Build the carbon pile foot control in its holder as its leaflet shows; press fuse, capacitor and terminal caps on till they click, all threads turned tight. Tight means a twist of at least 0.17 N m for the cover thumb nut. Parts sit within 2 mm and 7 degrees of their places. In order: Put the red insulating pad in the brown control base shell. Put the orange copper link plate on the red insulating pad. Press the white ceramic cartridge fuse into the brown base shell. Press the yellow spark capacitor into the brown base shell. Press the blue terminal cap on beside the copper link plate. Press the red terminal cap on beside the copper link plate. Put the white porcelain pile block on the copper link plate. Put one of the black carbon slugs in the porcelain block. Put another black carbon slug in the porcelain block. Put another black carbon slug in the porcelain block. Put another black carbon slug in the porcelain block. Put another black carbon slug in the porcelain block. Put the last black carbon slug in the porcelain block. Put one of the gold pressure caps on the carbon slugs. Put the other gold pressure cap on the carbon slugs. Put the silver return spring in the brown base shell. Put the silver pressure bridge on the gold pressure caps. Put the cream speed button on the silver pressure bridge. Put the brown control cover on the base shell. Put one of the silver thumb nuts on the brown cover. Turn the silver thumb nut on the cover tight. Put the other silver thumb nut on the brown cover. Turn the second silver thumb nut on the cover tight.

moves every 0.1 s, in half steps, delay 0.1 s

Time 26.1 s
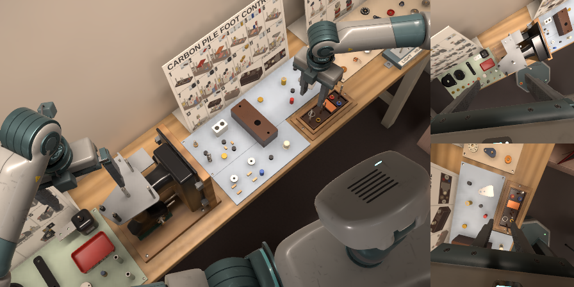C564 R540790425500600500579499439050e622720424 L415715328500600500594500534128e388688258

R373496459500462502500
R373502459500462502500
R373508459500462502500
R371514459500464502500
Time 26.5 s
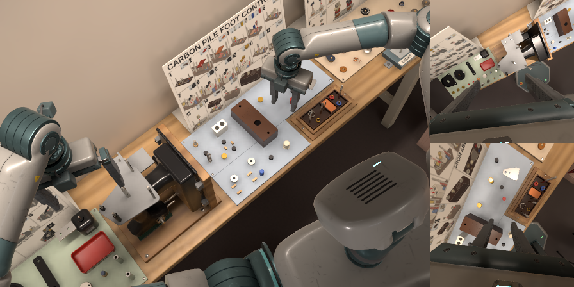C564 R521789420501600500589499454050e606720426 L415715328500600500594500534128e388688258

R371520459500464502500
R373522459500464502500
R373524459500464502500
R373524459502464502500
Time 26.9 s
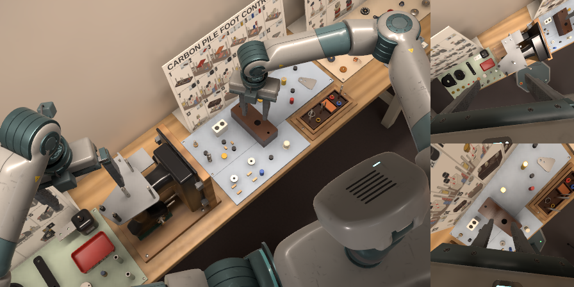C564 R500792414501600499596499473050e584723424 L415715328500600500594500534128e388688258

R371526459502462502500
R371524461502462502500
R373524461500462502500
R379522463500464502500
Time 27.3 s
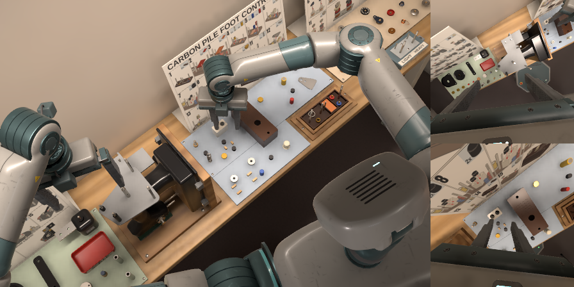C564 R479796408501600499600499494050e563725418 L415715328500600500594500534128e388688258

R393522466500468502500
R416518472502474502500
R445512482502482504500
R469504490
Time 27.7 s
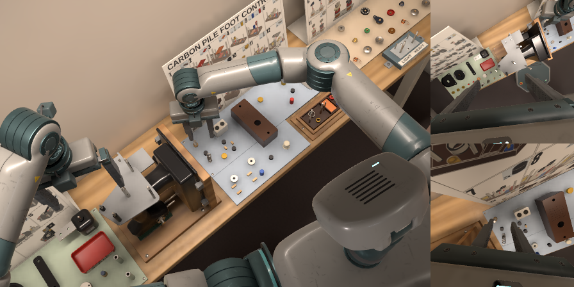C564 R459800402501600499599499514050e543728408 L415715328500600500594500534128e389688259

R488500497
R496498498500498502500
hold
hold
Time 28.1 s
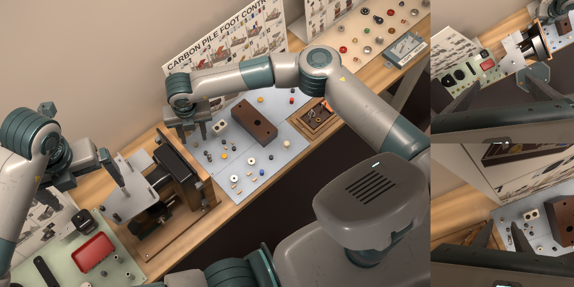C564 R456801401500600500599500517050e541728407 L415715328500600500594500534128e389688259

hold
R504498500
hold
hold
hold
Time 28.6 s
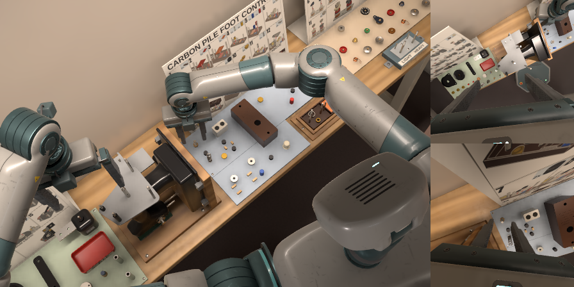C564 R456801401500600499599500517050e542728407 L415715328500600500594500534128e389688259

hold
R502504498500500500474
R502510500
R502524500
R502534500
